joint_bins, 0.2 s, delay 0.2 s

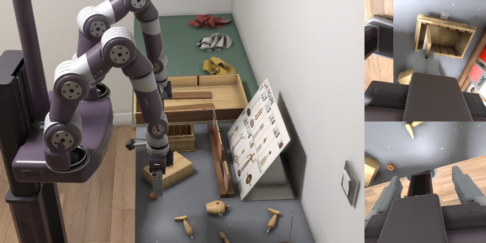R joints -12 16 28 124 0 12 12, 325 -130 1005, 0 0 -100, 0 -100 0, 94. L joints 27 13 40 119 -39 7 108, 287 327 981, 0 9 -100, 99 12 1, 4. Torso joints 820. Base. Camera 481 -1432 2114, -5 83 -56, 100 5 -2

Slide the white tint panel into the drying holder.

128 128 128 128 128 128 128 255 128 133 127 126 129 129 127 1 128 128 128 128
